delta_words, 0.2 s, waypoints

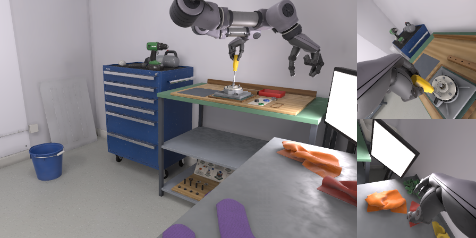R 445 123 1011, 0 100 0, 100 0 -2, 53, tips 15 13 124, 24 81 125, 5 81 126, -11 40 66, -27 38 59. L 357 136 1785, -5 100 0, 60 3 -80, 18, tips 15 -27 124, 22 -63 125, 5 -59 125, -12 -43 56, -28 -40 51. Base. Camera 1243, 0 29 96, 100 -1 0

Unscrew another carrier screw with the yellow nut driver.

R left 1 near 1 tipaway 0 open 1t501499500i500500500m500500500r500500500l500500500 L left 3 down 3 near 2 ccw 2 tipleft 1 close 15t507462483i498526488m500511495r500500500l500500500 B500500500
